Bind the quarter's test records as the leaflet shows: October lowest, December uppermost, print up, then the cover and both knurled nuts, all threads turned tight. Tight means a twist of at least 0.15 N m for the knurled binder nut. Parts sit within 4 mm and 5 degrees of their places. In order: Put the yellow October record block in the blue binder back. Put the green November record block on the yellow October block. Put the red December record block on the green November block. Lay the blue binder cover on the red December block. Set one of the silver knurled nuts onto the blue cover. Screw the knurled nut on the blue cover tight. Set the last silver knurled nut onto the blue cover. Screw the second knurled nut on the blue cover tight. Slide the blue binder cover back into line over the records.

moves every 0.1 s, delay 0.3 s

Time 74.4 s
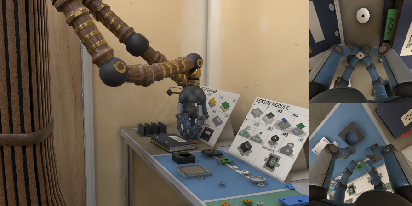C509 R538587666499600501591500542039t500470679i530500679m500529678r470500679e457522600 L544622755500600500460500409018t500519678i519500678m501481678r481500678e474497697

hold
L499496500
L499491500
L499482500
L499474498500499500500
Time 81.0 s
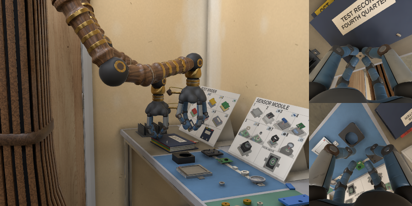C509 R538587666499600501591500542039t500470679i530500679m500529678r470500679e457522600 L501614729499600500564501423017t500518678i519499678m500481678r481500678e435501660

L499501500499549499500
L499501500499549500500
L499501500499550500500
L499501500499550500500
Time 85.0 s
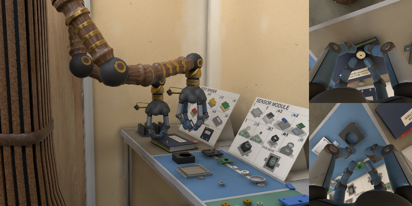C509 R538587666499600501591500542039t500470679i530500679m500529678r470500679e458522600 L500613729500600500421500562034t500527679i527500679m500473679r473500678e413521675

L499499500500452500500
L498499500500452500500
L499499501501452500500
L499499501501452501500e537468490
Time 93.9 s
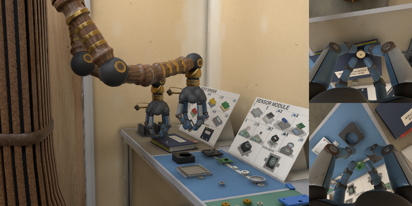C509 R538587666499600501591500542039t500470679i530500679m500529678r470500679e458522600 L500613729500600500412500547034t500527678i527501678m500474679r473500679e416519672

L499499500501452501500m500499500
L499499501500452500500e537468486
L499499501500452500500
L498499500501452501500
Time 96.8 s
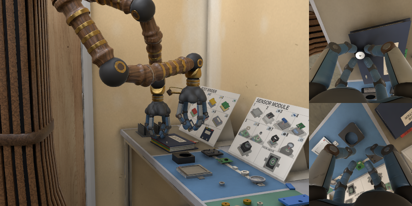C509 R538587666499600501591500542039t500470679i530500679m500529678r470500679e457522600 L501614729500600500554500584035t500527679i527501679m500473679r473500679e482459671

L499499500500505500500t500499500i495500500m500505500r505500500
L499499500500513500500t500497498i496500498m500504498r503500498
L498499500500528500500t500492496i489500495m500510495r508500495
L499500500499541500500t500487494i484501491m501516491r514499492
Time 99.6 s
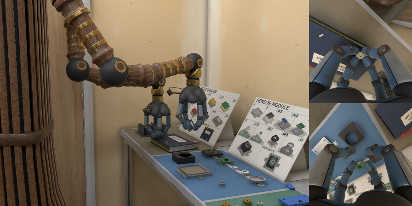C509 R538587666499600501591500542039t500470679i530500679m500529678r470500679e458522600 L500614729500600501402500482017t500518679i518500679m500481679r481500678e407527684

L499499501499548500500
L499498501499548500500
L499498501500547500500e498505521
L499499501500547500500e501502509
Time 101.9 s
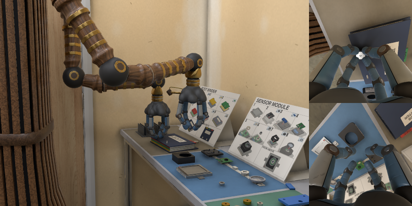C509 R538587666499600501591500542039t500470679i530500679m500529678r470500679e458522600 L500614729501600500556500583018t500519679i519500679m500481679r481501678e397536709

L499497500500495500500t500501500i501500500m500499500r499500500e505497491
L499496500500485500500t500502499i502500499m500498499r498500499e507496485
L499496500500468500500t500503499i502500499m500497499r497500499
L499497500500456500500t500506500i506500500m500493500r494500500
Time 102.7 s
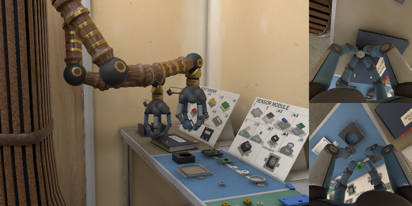C509 R538587666499600501591500542039t500470679i530500679m500529678r470500679e458522600 L500612729500600499505501600030t500525679i524500679m500475679r475500678e402532695

L499499500501458500500
L499500500501459500500e520482477
L498500500500456500500
L498499500500453500500
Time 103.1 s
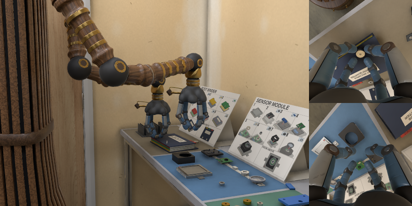C509 R538587666499600501591500542039t500470679i530500679m500529678r470500679e458522600 L500612729500600500444500583035t500527679i527500679m500473679r473500679e410524679

L499499500501452500500
L499499500501452500500
L499499500501452500500
L500499501501452500500
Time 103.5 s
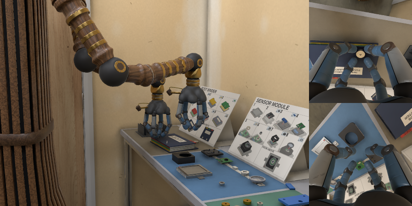C509 R538587666499600501591500542039t500470679i530500679m500529678r470500679e458522600 L500612729500600500402500522035t500527679i527500679m500473679r473500679e420514668

L499499501500452500500e537469488
L499499500500452500500
L499499500500453500500
L499499500500453501500
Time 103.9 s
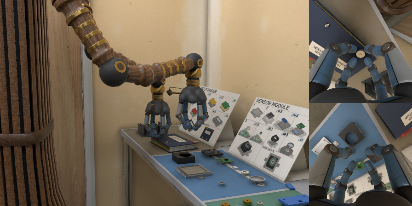C509 R538587666499600501591500542039t500470679i530500679m500529678r470500679e458522600 L500612729500600501409500459035t500527679i527500679m500473679r473500679e434501659

L499499501500452501500
L499499501501452500500e536469504
L499499501501452500500
L499499500500452500500
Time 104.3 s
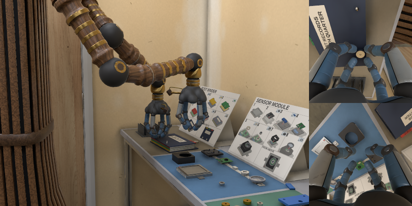C509 R538587666499600501591500542039t500470679i530500679m500529678r470500679e458522600 L500612729499600500468500405035t500527679i527500679m500473679r473500679e449488656

L499499501500452500500
L499499501500452500500
L499499501500452501500
L499499500500452501500e533472522
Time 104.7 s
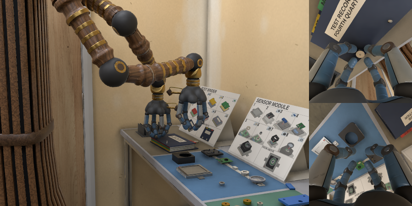C509 R538587666499600501591500542039t500470679i530500679m500529678r470500679e457522600 L500612729500600500540500408035t500527679i527500679m500473679r473500679e463475658

L499499500500452500500
L499499501500452500500e523481520
L499500501500452500500e511493511
L498500500500452500500e503500504
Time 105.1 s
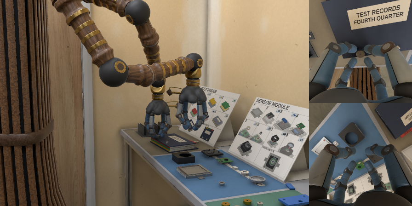C509 R538587666499600501591500542039t500470679i530500679m500529678r470500679e457522600 L500612729500600499591500459035t500527679i527500679m500473679r473500679e477463666

L498501499500452500500e501502502
L499501500500453500500e501502502
L499502501500453500500e500503502
L499502501500457500500e500503502
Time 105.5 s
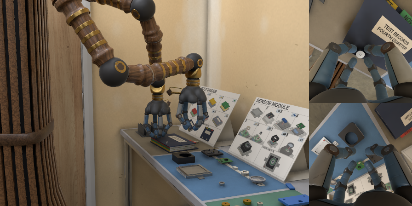C509 R538587666499600501591500542039t500470679i530500679m500529678r470500679e457522600 L500613729500600499595500531035t500527679i527500679m500473679r473500679e482458670

L499501500500474500500e500502501
L498500500500491500500
hold
L499499501
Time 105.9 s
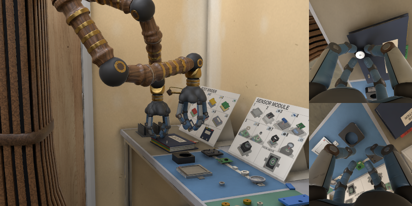C509 R538587666499600501591500542039t500470679i530500679m500529678r470500679e457522600 L501614729501600500557500582035t500527679i527500679m500473679r473500679e482459670

hold
hold
L499500501
L499501501
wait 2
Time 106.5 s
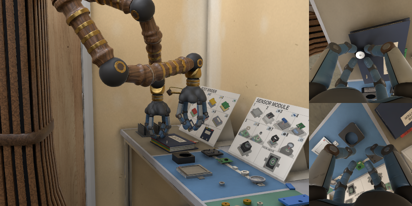C509 R538587666499600501591500542039t500470679i530500679m500529678r470500679e457522600 L501614729501600500554500584035t500527679i527500679m500473679r473500679e482459670

L498499501
hold
Lt500495500i495500500m500505500r505500500
L499500500500501500500m500510500r510500500
Lt500494500i494500500m500510500r507500500
L498500501t500494500i494500500m500505500r505500500
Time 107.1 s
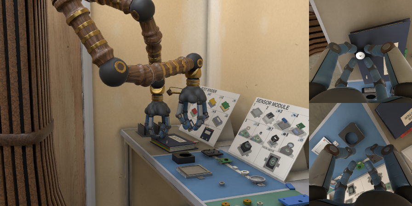C509 R538587666499600501591500542039t500470679i530500679m500529678r470500679e457522600 L500614729501600500554500584035t500527679i527500679m500473679r473500679e482459670

L498499501500503500500t500495500i494500500m500500499r501500500
L498500501500509500500t500497498i495500497m500506497r506499497
L499500501500520500500t500494495i490500493m501513493r513499493
L499500501500535500500t500493495i489501493m501515493r515499492
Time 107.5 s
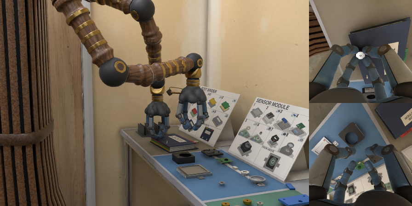C509 R538587666499600501591500542039t500470679i530500679m500529678r470500679e457522600 L500614729501600500555500583020t500520680i520500680m500480680r480501680e482459670

L499499501500545500500t500492495i488501493m501515492r516499491
L498499501500548500500t500490495i486500492m500516491r517499491
L498499501500548500500t500490494i485499491m500516491r517499490
L499499501499548499500
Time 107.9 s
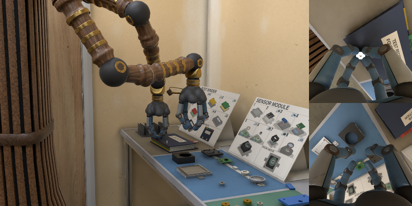C509 R538587666499600501591500542039t500470679i530500679m500529678r470500679e457522600 L500614729500600500583500555018t500519678i519500678m500481678r481501679e476464666

L499499501499548499500m499516491
L499499501500548499500
L499499500500548500500
L499499500500547500500e467532500
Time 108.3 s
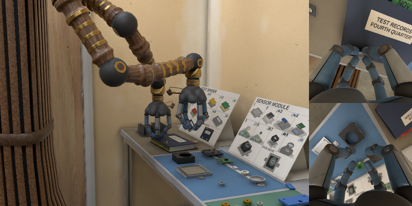C509 R538587666499600501591500542039t500470679i530500679m500529678r470500679e457522600 L500614729499600499599500486018t500519678i519500678m500482678r481501678e463476659

L499499501499547499500
L499498501499548499500
L499499501500548499500
L499499501500548500500
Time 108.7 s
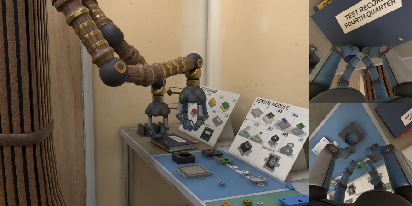C509 R538587666499600501591500542039t500470679i530500679m500529678r470500679e457522600 L500614729499600500565501424018t500519678i519500678m500482678r482501678e449489657

L499498501499547500500i486500492r517498490
L499499501499547500500
L499499501499548499500
L499498501499548500500
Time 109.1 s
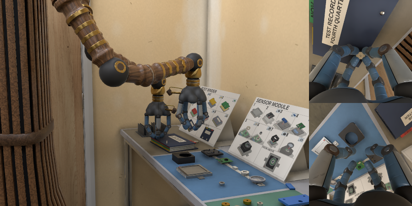C509 R538587666499600501591500542039t500470679i530500679m500529678r470500679e457522600 L500614729499600501497501400018t500519678i519500678m500482678r482501678e434503660

L499499501499548500500
L499499501499547500500
L499498500499547500500
L499499500499548500500
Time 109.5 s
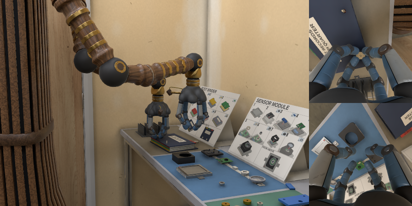C509 R538587666499600501591500542039t500470679i530500679m500529678r470500679e458522600 L500614729499600501431500427018t500519678i519500678m500482678r482501678e420515669

L499499501499548500500
L499498501499548500500e481521542
L499498501499547500500
L498499501499547500500
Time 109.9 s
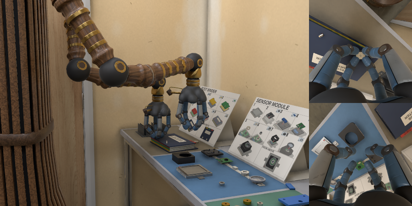C509 R538587666499600501591500542039t500470679i530500679m500529678r470500679e458522600 L500614729500600501400500492018t500519678i519500678m500482678r482501678e408526682

L498499501499548500500
L498498501499548500500
L499498501500547500500
L499498500500547500500e500503515
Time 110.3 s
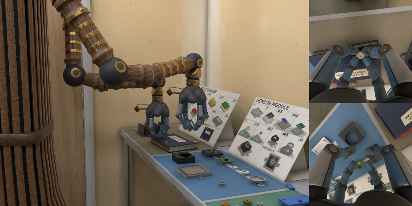C509 R538587666499600501591500542039t500470679i530500679m500529678r470500679e458522600 L500614729500600501420500560018t500519678i519500678m500482678r482501678e400534699

L499498500499548500500e503501505
L499498500500548500500e503501503
L499498500500548500500e502501504
L499498500500548500500e502500504
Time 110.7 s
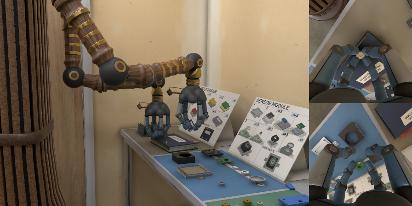C509 R538587666499600501591500542039t500470679i530500679m500529678r470500679e458522600 L500614729501600500471500596018t500519678i519500678m500482678r482501678e397536708

L499498500500537500500e502500503
L499498500500518500500
hold
Lt500492496i488500494m499513493r515498492
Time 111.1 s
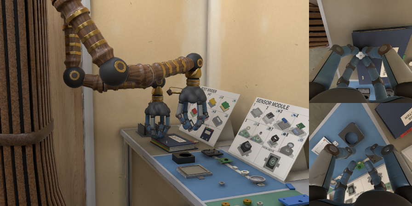C509 R538587666499600501591500542039t500470679i530500679m500529678r470500679e458522600 L500614729500600499549500587018t500519678i519500678m500482678r482501678e398536709

Lt500493497i490500495m499512494r513498493
Lt500492496i488500494m499513493r515498492
Lt500493497i490500495m499512494r513498493
L498497499t500494497m499511494
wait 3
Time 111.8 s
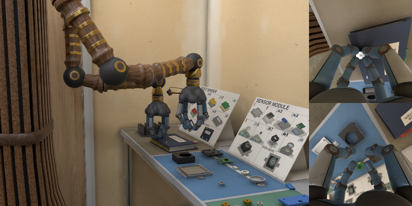C509 R538587666499600501591500542039t500470679i530500679m500529678r470500679e458522600 L500614729500600499556501583018t500519678i519500678m500482678r482501678e398536709

L499498500500499499500t500497498i495500497m499506497r507499496
L499497500500498499500t500499500i499500500m500501500r501500500e503499495
L499496500500497500500t500501500i501500500m500499500r499500500e505498491
L499496500500492500500t500502500i501500500m500498500r498500500e507497488
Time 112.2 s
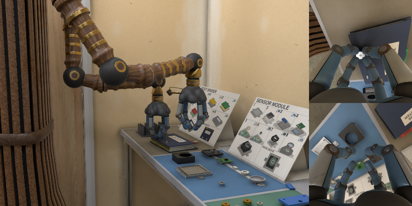C509 R538587666499600501591500542039t500470679i530500679m500529678r470500679e458522600 L500614729500600499556501583018t500520678i519500678m500482678r481501678e398536708

L499496500500477500500t500502499i502500499m500498499r498500499e508494480
L499496500501462500500t500503500i503500500m500497500r497500500
L499497500501454500500t500505500i505500500m500494500r494500500
L499499500500453500500i505500500
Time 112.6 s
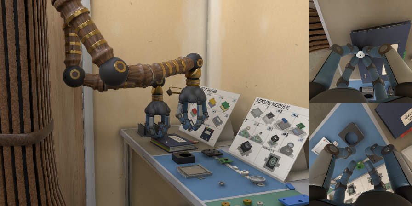C509 R538587666499600501591500542039t500470679i530500679m500529678r470500679e458522600 L500613729500600499546501589022t500522679i521500679m500479679r480501679e399535704

L499500500500453500500r496499500
L499500500501453500500
L499499500501456500500m500499500
L499499500501459500500e519483476
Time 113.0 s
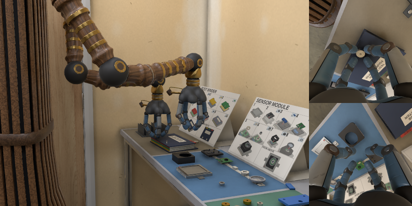C509 R538587666499600501591500542039t500470679i530500679m500529678r470500679e458522600 L500612729500600499480501598032t500526678i526500678m500474679r474501678e404529689

L499499500501458500500
L499499500501455500500
L499499500500453500500
L499500500500453500500
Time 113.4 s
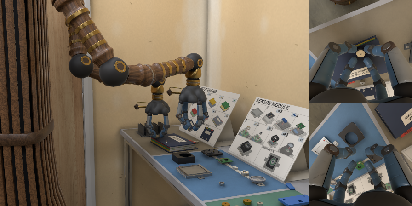C509 R538587666499600501591500542039t500470679i530500679m500529678r470500679e458522600 L500613729501600500423500564034t500527678i527500678m500473679r473500679e413521675

L499500500501454501500
L499500500501454501500
L499500501500453500500
L498501501500453500500e535470489
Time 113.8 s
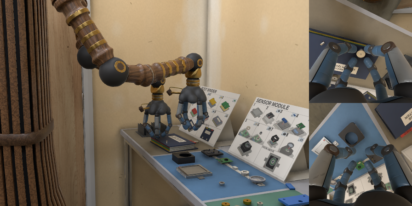C509 R538587666499600501591500542039t500470679i530500679m500529678r470500679e458522600 L500613729500600500400500499034t500527678i527500678m500473679r473500679e425510664

L498501500501454500500
L499501500501454500500
L500501500500467500500
L500500500500487500500
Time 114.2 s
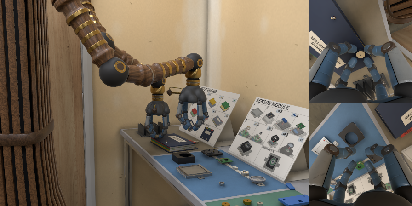C509 R538587666499600501591500542039t500470679i530500679m500529678r470500679e457522600 L500613729500600500425500434034t500527678i527500678m500473679r473500679e439498658

hold
L498499501
hold
L499500501500500500500
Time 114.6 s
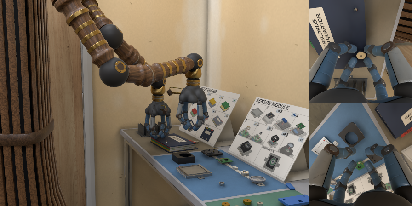C509 R538587666499600501591500542039t500470679i530500679m500529678r470500679e457522600 L501614729500600500456500410034t500527678i527500678m500473679r473500679e448489657

Lt500497500i497500500m500503500r503500500
L499500501t500496500m500505500r504500500
L498501501i496500500r504500500
Lt500496500i496500500m500505500r505500500
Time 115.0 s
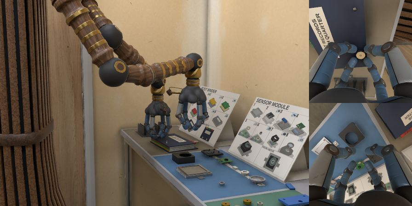C509 R538587666499600501591500542039t500470679i530500679m500529678r470500679e457522600 L500614729500600500456500410034t500527678i527500678m500473679r473500679e448489657

L499500500500502500500t500496500i496500500m500505500r505500500
L499500500500507500500t500496500i496500500m500505500r505500500
L499500501500515500500t500496500i496500500m500505500r502500500
L499501500500530500500t500501500i496500500m500500499r500500499
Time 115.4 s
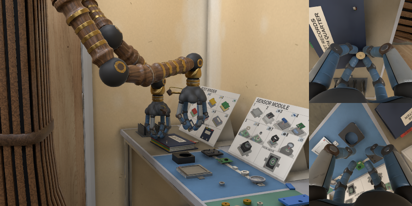C509 R538587666499600501591500542039t500470679i530500679m500529678r470500679e457522600 L500614729500600500455500410025t500522678i523500678m500478679r477500679e448490657

L499501500499542500500t500498499i498500499m501504498r504500498e475525508
L499501501499546500500t500490494i487500492m502516491r517499491
L499501501500547500500t500481490i476501485m502527484r528499484
L499501500500547500500t500478486i471501480m502532479r532499479
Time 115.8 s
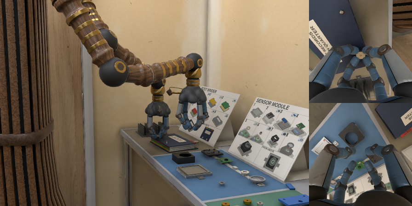C509 R538587666499600501591500542039t500470679i530500679m500529678r470500679e457522600 L500614729500600501435501424020t500520679i520500679m498481680r479501679e442494657

L499501500499547500500t500479487m502530480r530498480
L499501500499547500500m502530480e474528522
L499501500499547500500i472502481
L499501501499547500500
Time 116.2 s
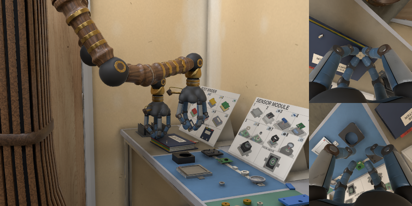C509 R538587666499600501591500542039t500470679i530500679m500529678r470500679e457522600 L500614729500600502400500493017t500519678i518499678m499482678r482501678e428507662

L499501501499546500500
L499501501499544500500
L499501501499541500500
L499501501500540500500e485518531
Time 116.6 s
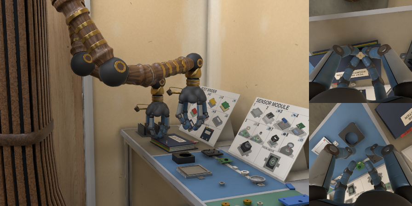C509 R538587666499600501591500542039t500470679i530500679m500529678r470500679e458522600 L500614729500600501420500560016t500519678i518499677m499482678r482501678e416519672

L499500500500540500500
L499500500499540500500e494509520
L499500501499540500500i472503481m504530480r530497480e502502506
L500500500500540500500e501502506
